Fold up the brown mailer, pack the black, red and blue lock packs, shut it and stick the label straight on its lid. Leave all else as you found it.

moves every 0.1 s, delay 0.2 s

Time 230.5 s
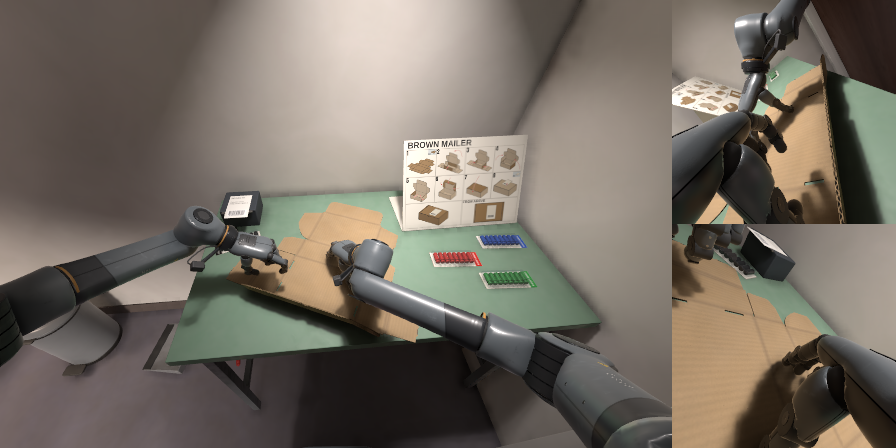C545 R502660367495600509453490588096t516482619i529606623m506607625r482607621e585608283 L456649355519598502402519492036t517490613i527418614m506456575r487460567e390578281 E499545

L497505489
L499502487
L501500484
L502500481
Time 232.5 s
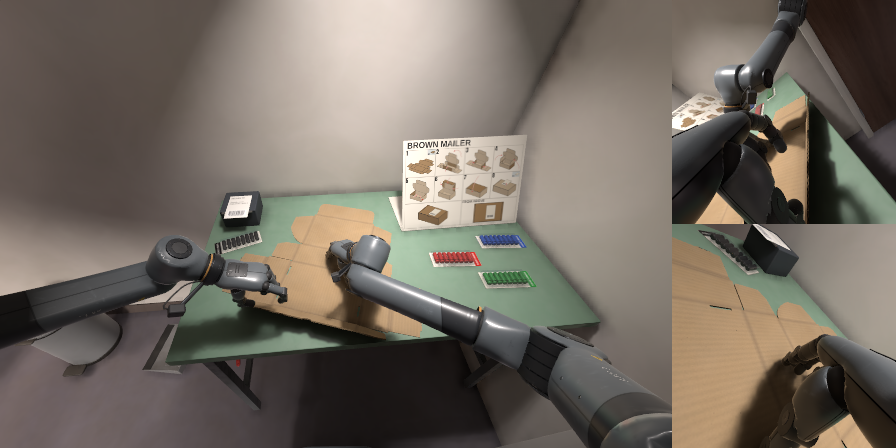C545 R501661368497600505452494588096t516481618i529606623m506607623r482607621e583607286 L460640329523597506404524483036t517490613i527418614m506456575r487460567e376567262 E499545

Rt502509503 L494503497503482494500
Rt502511503 L494503497503482495500
Rt502512503 L494503497504481495500
Rt502512503 L495503497504481494500
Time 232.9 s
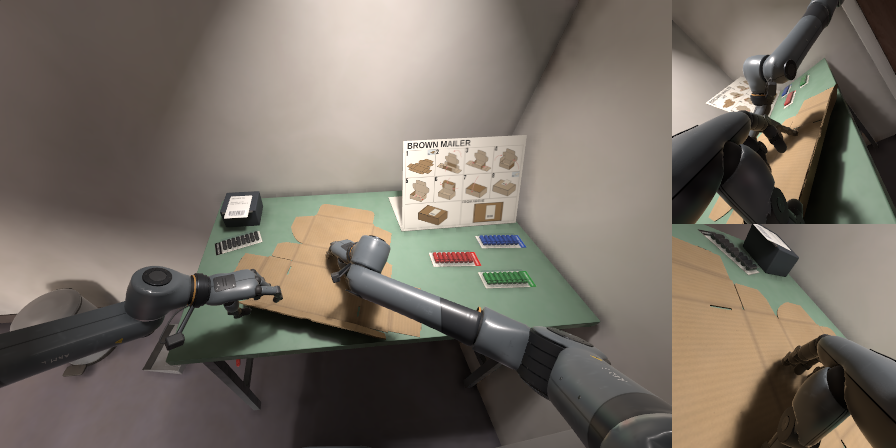C545 R501661368498600505452494588096t516481619i529606623m506607624r482607621e583607286 L457640328529594519416534459036t517489613i527418614m506456575r487460567e373567249 E499545

Rt502511503 L494503497503481494500
Rt502511503m500498501 L494503497503481495500
L495503497504482495500
Rt503512504 L495503498504482495500
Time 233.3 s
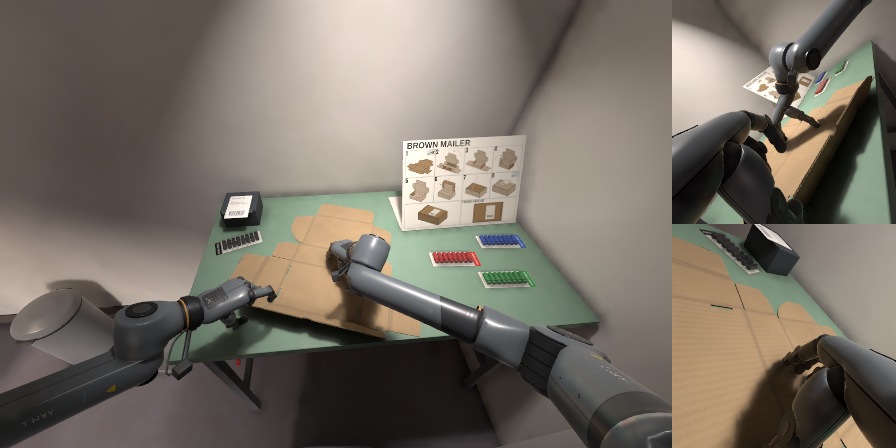C545 R501661368498600504452495588096t516485621i529606623m506608624r482607621e583607287 L454640325529590532434543439036t517489613i527418614m506456575r487460567e375576232 E499545

L495503498503482495500
L497502500502489497500
Rm500499502
hold
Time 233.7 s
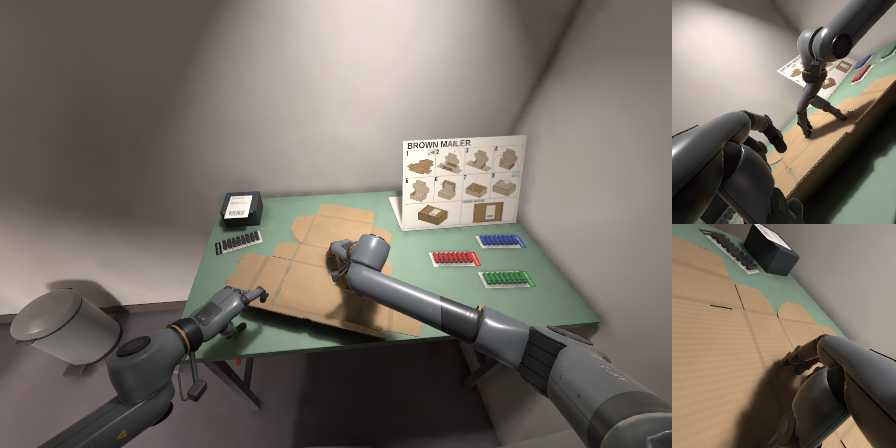C545 R501661368498600504452495588096t517485621i529606623m506607624r482607621e583607287 L451641323525586544456551426036t517489613i527418614m506456575r487460567e385590212 E499545

Rt502512503
Rm500499501
Rt502513504
hold
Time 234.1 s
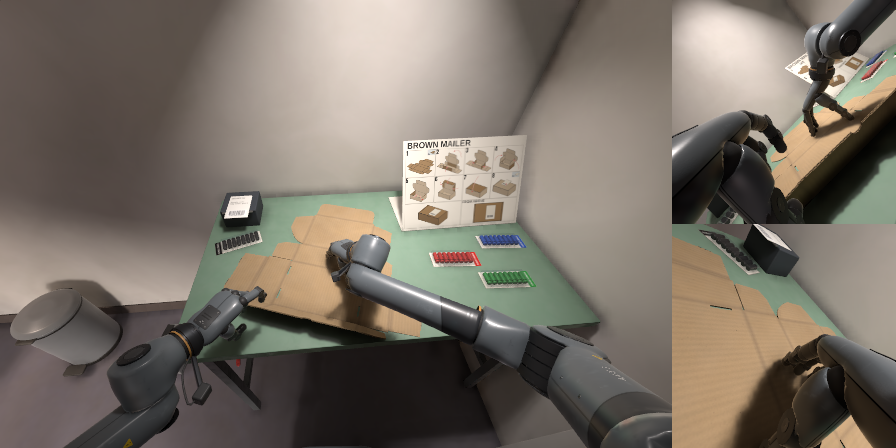C545 R501661368498600505452495588096t517486621i529606623m506607625r482607621e583607287 L451641323524586546459552425036t517489613i527418614m506456575r487460567e387592210 E499545

L500502504
hold
L499502504
Rm500498500
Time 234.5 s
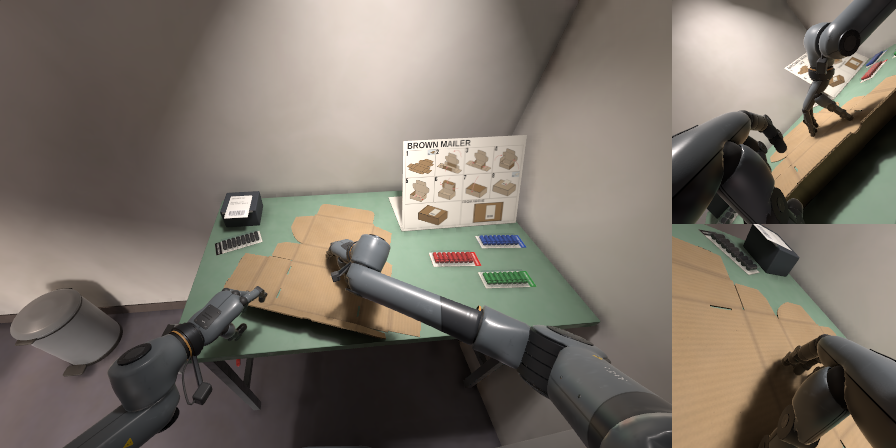C545 R501661368498600505452495588096t517487622i529606623m506607625r482607621e583607287 L451641324524586546459552425036t517489613i527418614m506456575r487460567e387592210 E499545

Rt503513503
R500508500 L500501505499504501500
R500498500 L500501509497512503500
R500490502 L499500513495518505500
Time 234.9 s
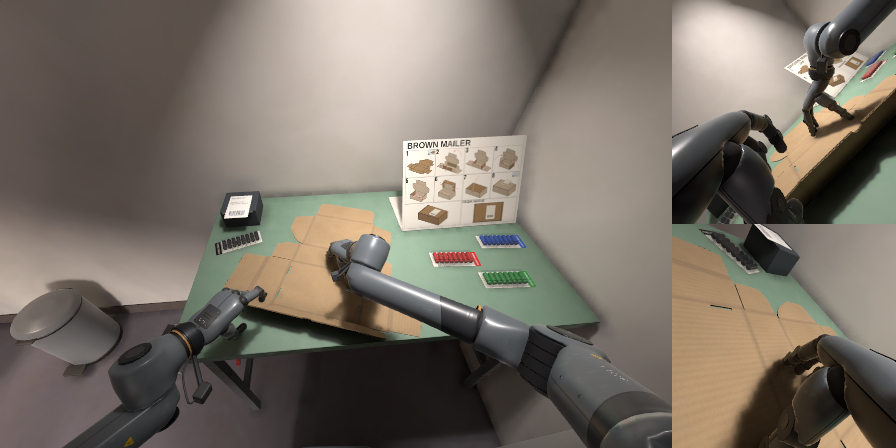C545 R502661368498600504452496588096t517487622i529606623m506608624r482607621e583607287 L451641324525586545458552425036t517489613i527418614m506456575r487460567e387592210 E499545

R499486503t501506502m500499501 L498499513495520506500
R501488500t498493499m500501500 L499498512496521506500
R504494497t498490498 L500498511496521506500e490470549
R507499496500501500500t498491497 L499498511495520506500
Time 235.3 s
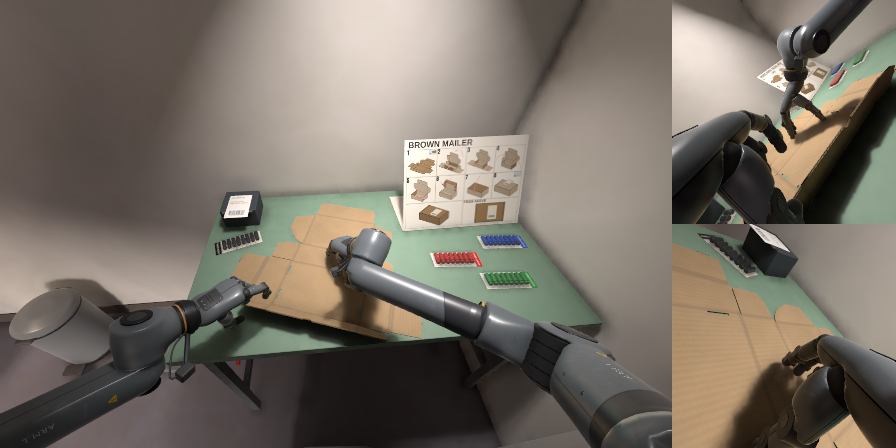C545 R502657367499600503452497588091t519498625i529606623m506606625r482607621e584605286 L452641327528590533436543437036t517489613i527418614m506456575r487460567e377579227 E499545

R507501497 L499499512495520506500
R505501498 L499499512495521505500
R505500498 L500499511495521506500
R506500497 L502503515495519506500
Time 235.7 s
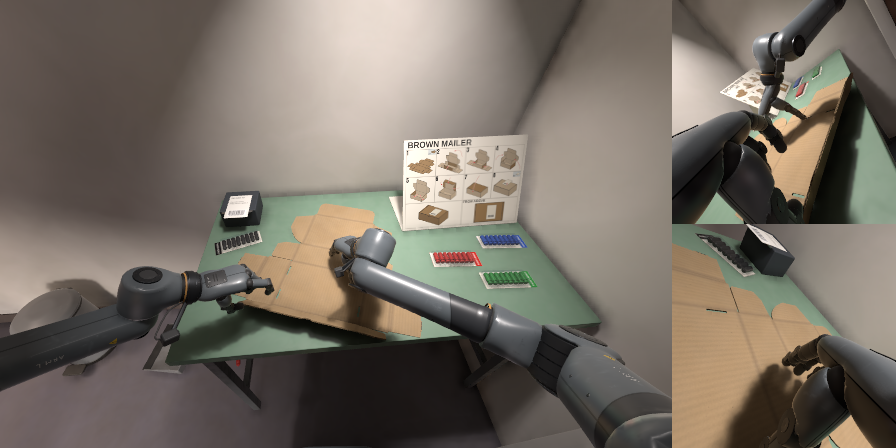C545 R504656366499600503453497588096t517488622i529606623m506607625r482607621e586605285 L452641332528594518416533458036t517489613i527418614m506456575r487460567e374568247 E499545

R506500496500501500500 L505511525496515504500
R506501497 L506522528498509503500
R506501498 L505534520499504501500
R506500497 L502532509
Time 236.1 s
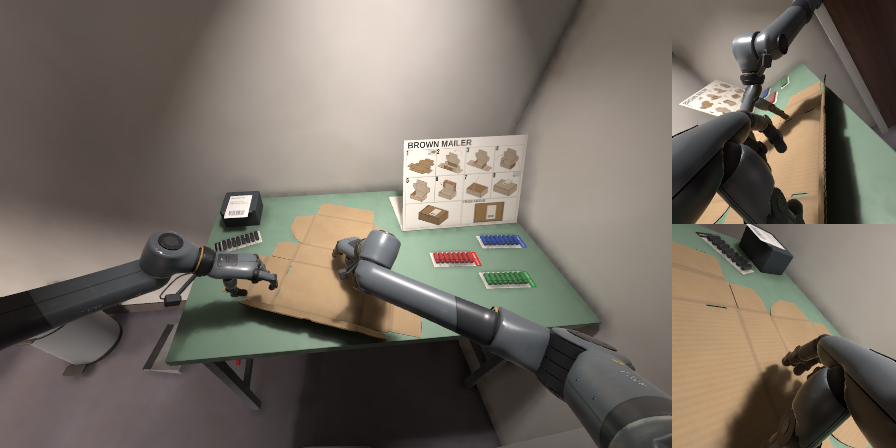C545 R507656365499600503454497589096t517488622i529606623m506607625r482607621e588605284 L453644341524597506405525479036t517489613i527418614m506456575r487460567e378570263 E499545

R506499496499501500500 L500517497
R505499497 L499504490
R502500498500500500500 L499500487
L502500487
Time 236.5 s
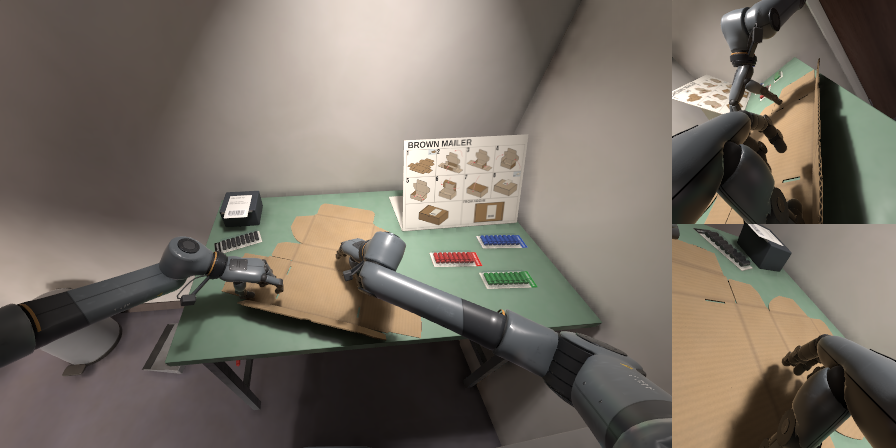C545 R509656363499600502455498589096t517488622i529606623m506607625r482607621e590605282 L453655343524597504405525481036t517489613i527418614m506456575r487460567e383579269 E499545

L506500486
L509500483
L511500479
L512500478
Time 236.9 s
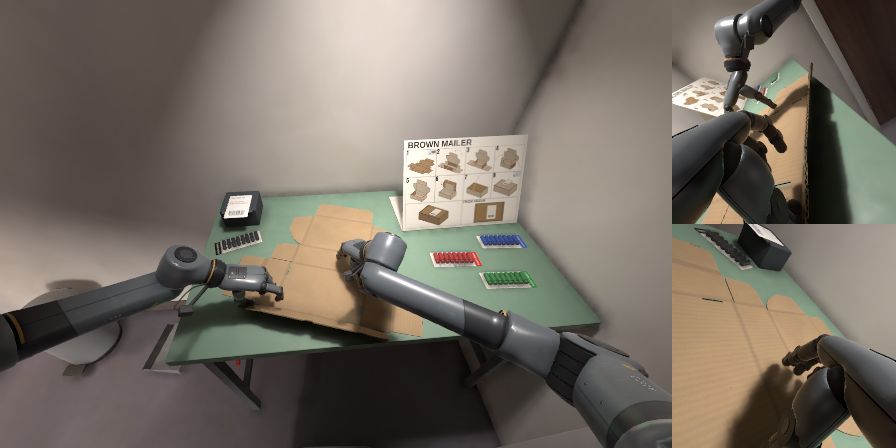C545 R510656363499600502454497589096t517488622i529606623m506607625r482607621e591605282 L455654337524597505405524481036t517489613i527418614m506456575r487460567e381577265 E499545

L514500478
L514500480
L514500481500500500500
L513500482
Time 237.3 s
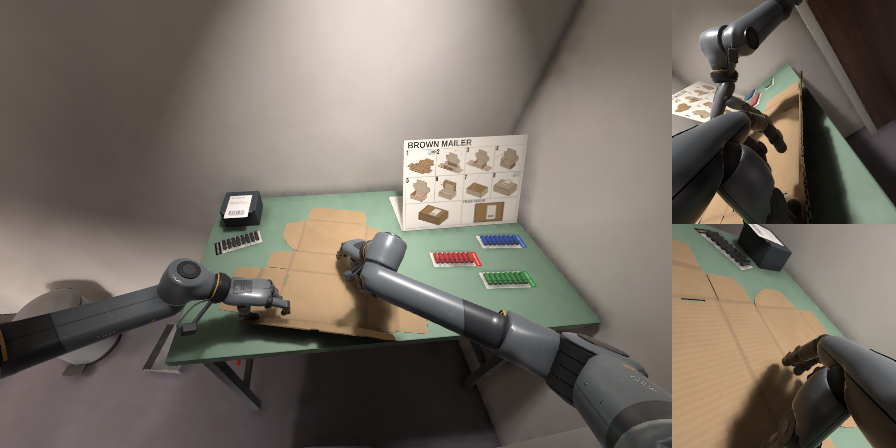C545 R510656363499600502454497589096t517488622i529606623m506607625r482607621e591605282 L461654328524597505405524481036t517489613i527418614m506456575r487460567e379576262 E499545

L511500485
L508498492
L504494503
L501484507
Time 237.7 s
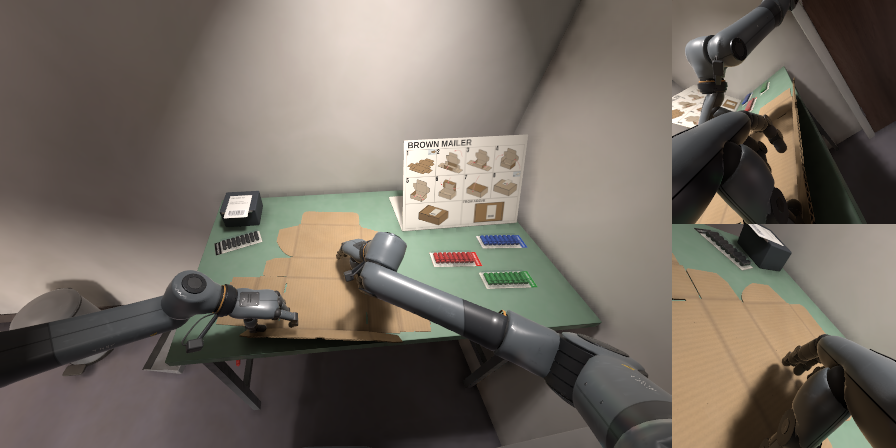C545 R510656363499600502454497589096t517488622i529606623m506607625r482607621e591605282 L466654321524597505405524481036t517489613i527418614m506456575r487460567e378575260 E499545

L500471502
L500470498
L500483497
hold
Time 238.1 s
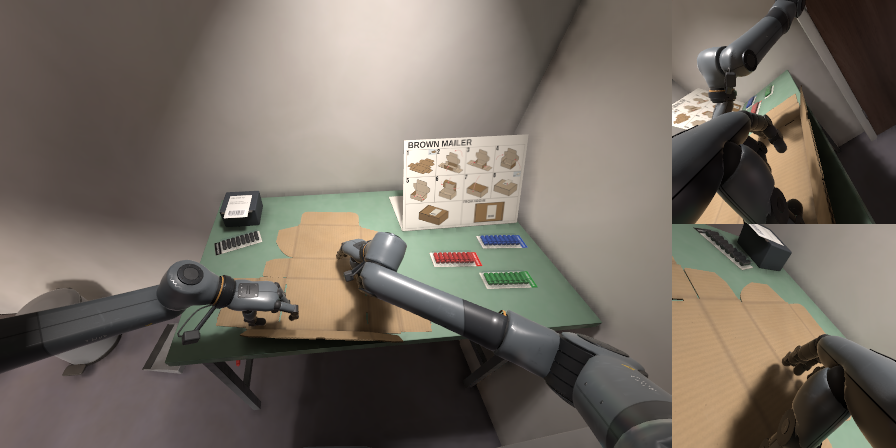C545 R510656363499600502454498589096t517488622i529606623m506607625r482607621e591605282 L466645322524597505405524481036t517489613i527418614m506456575r487460567e377570260 E499545

hold
hold
hold
hold
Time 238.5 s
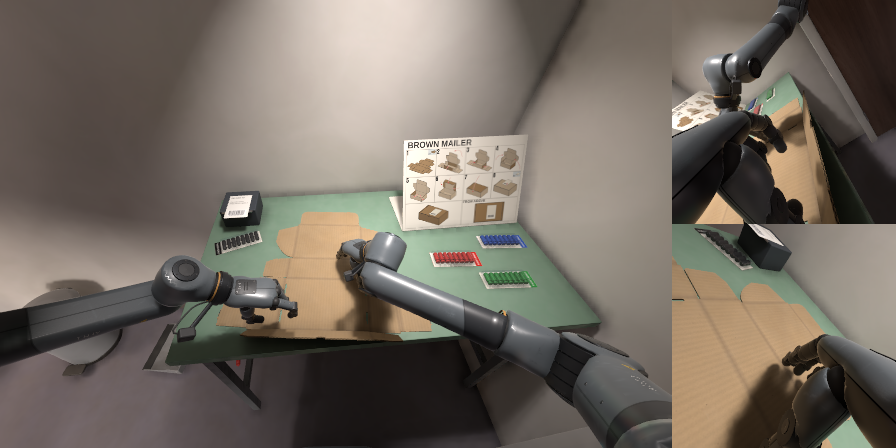C545 R510656363499600502454497589096t517488622i529606623m506607625r482607621e591605282 L466643321524597505405524481036t517489613i527418614m506456575r487460567e376567260 E499545

R501499499 L500499498
R501500499 L500499498
R501500499 L500499499
hold
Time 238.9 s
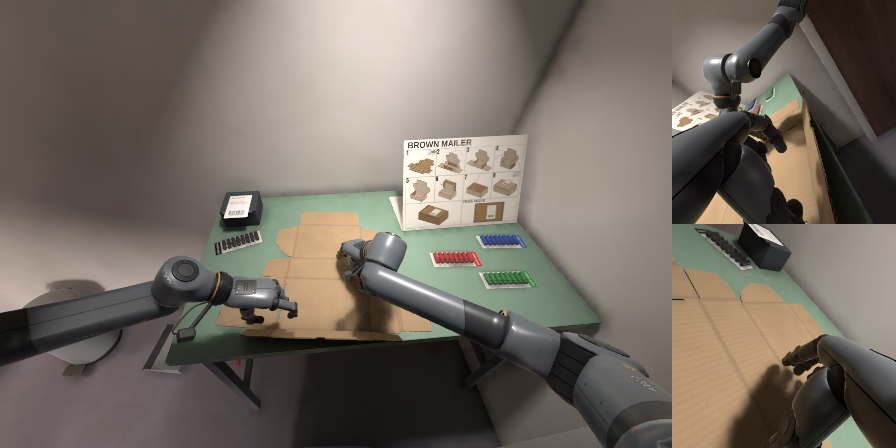C545 R510656363499600502454497589096t517488622i529606623m506607625r482607621e591605282 L466643321524597505405524481036t517489613i527418614m506456575r487460567e376567260 E499545

hold
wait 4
R490501498500503500500 L503499496501489499500
R482503497500505500500 L506498492503478497500
R487507497e490505502 L506498490504475496500
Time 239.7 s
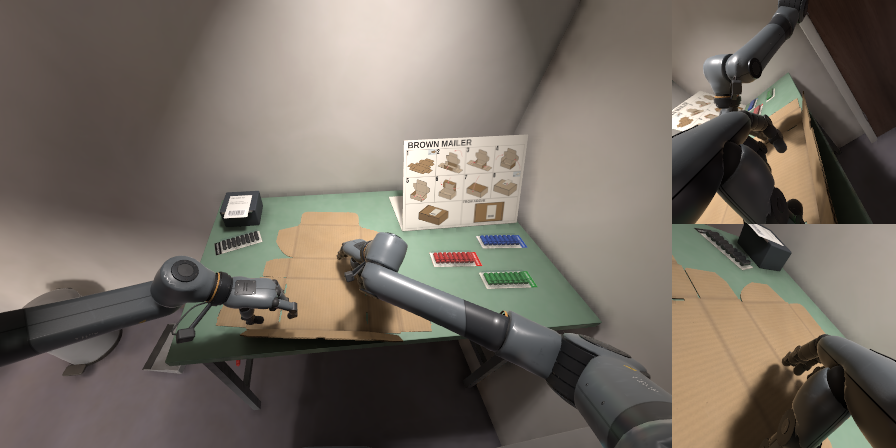C545 R510656363499600502455497589096t517488622i529606623m506607625r482607621e591605281 L466643321524597505405525479036t517489613i527418614m506456575r487460567e376567260 E499545

R496511498e496502500 L506499490504475496500
R500514499e498504498 L508500492503475496500
R501515500501500500500e498505496 L508502495503474496500
R501512500 L508507499504474496500
